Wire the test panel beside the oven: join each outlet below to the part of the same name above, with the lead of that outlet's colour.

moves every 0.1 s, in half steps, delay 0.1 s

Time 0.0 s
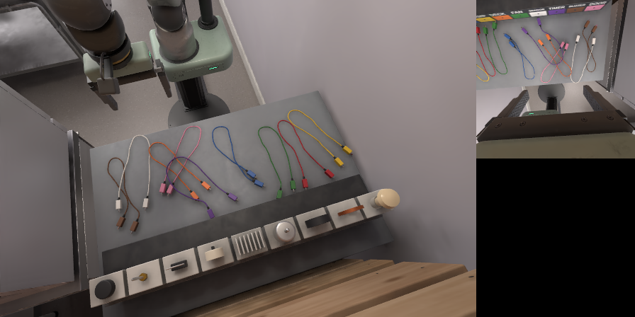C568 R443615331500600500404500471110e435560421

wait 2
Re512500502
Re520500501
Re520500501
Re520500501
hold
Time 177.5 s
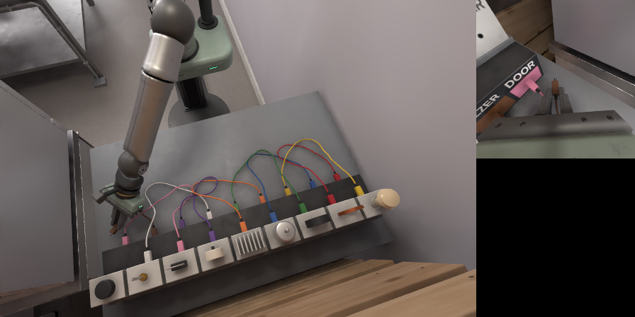C568 R404690270463567436413500550013e460600373

R506432483500466498500
R511448481500466498500
R513464478500464500500
R515474476500462500500
R513482476500462498500
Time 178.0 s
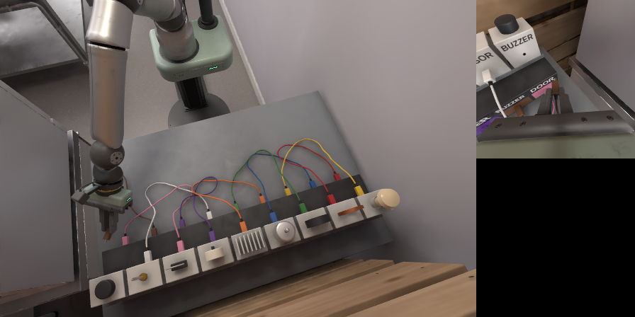C568 R407676265486568428402500519013e433585380

R515490476500464498500
R516494474500464500500
R516496474500464500500
R516498472500466498500
R516498468498470498500
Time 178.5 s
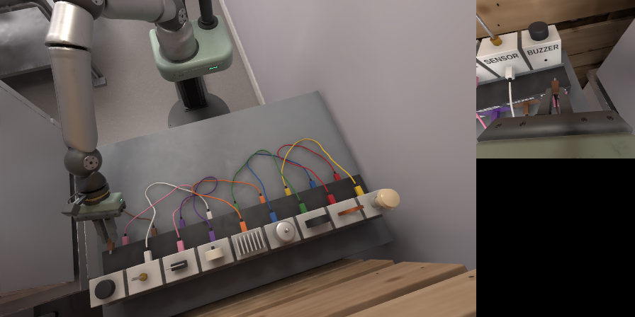C568 R411673258511568427401500485013e410590381

R515500462498478498500
R513502461500488500500
R511502475
hold
hold
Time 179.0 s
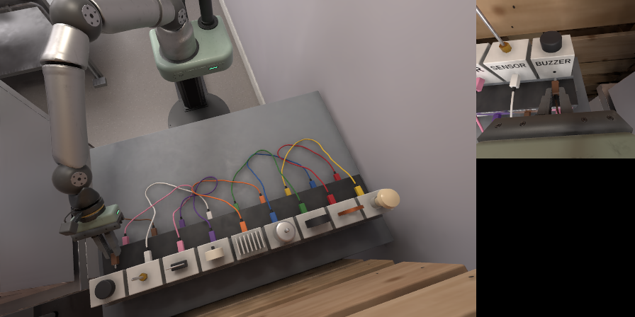C568 R415673250522568430404500471013e404599375

hold
R503494494
R504488486
R504490486
R503498490
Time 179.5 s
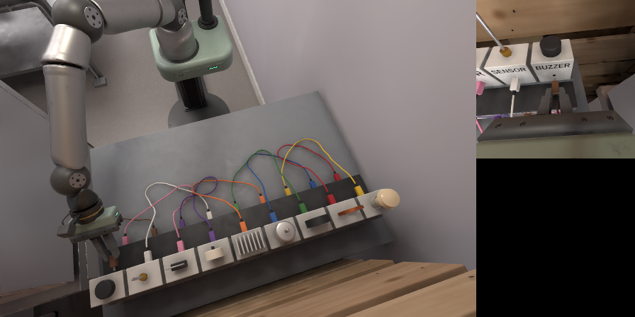C568 R415671248522568429404500471013e405600375

R501500492
R503500490
R504500488
R506500485
R507500477
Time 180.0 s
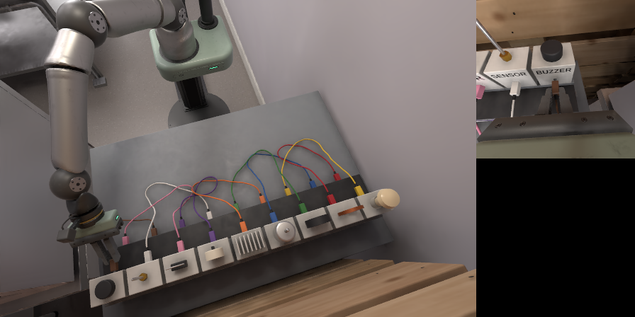C568 R416671246522568430404500471013e407602373

R508502473
R507500475
R508502473
hold
R507502475
R504502482
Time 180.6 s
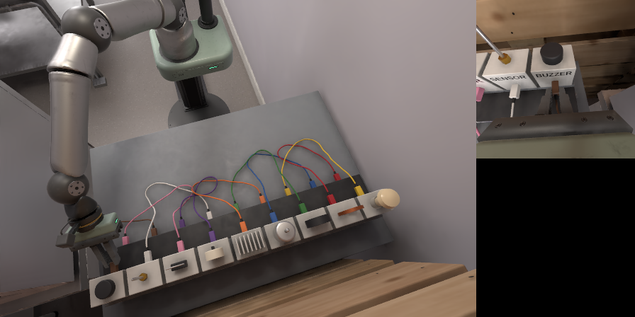C568 R417671245522569431405501470013e409604371

R501502492
hold
R501502492
hold
hold
R501500496
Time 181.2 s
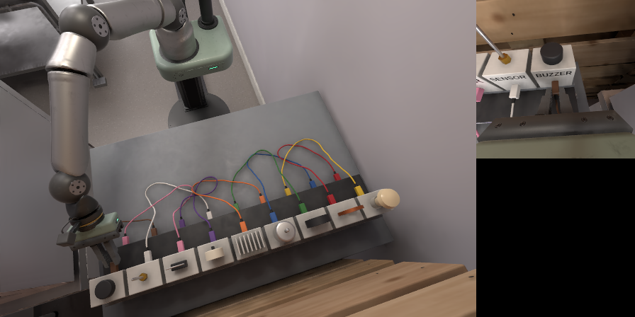C568 R417671245522568430404500471013e408603371

R500500500
R498500502498500500500
R498500502498500500519
hold
hold
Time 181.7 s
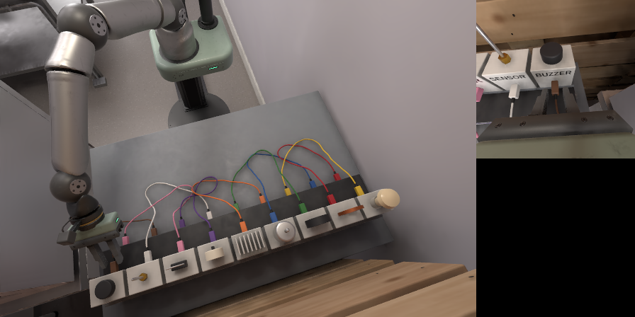C568 R416671245522567429404500471028e407603372

hold
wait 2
R496484518e502478514
R495466538
R509458554502500500500
R530462563
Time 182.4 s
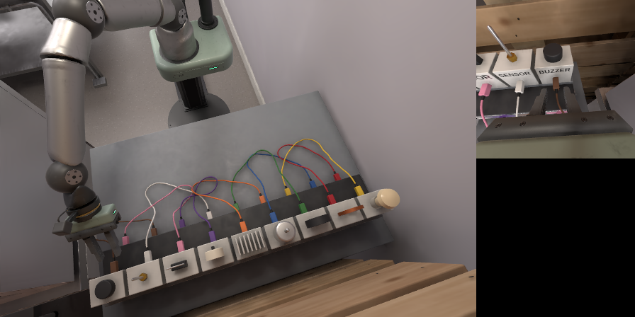C568 R416666250522567429404500471032e407597376

R549460569504500501500
R558458575508500501500
R563458573510500503500
R563456573512500504500
R563456573512498504500
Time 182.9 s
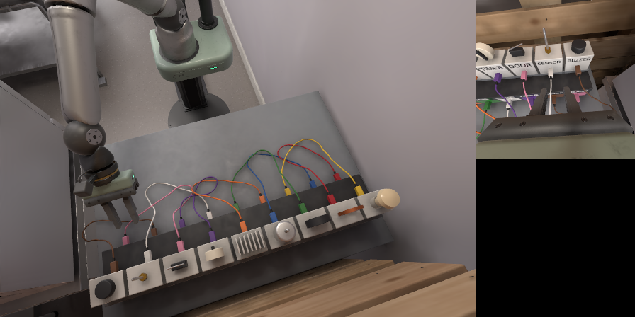C568 R430655270520571433404500471032e415579391

R563456573512500504500
R563458573512500504500
R563456573510500503500
R561456573510500501500
R563456573512500502500
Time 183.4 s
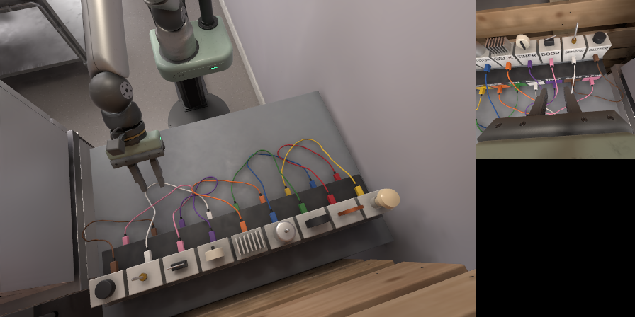C568 R447642291518578440404500471032e430565408

R563458573512500504500
R561458571510500503500
R549466557508498503500
R535476541508498501500
R517488521504500501500
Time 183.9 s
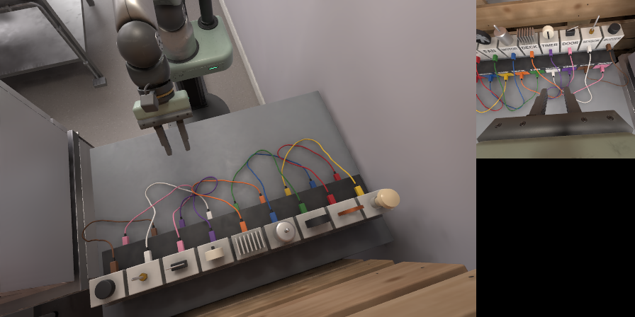C568 R463632309516583447404500471032e437559425

R505496507
hold
hold
hold
hold
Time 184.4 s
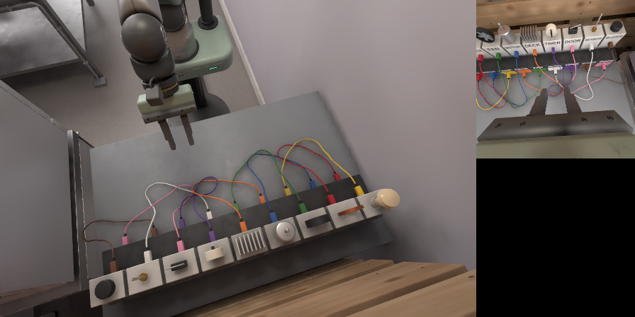C568 R464631311516584448404500471032e437559427

hold
hold
hold
hold
hold
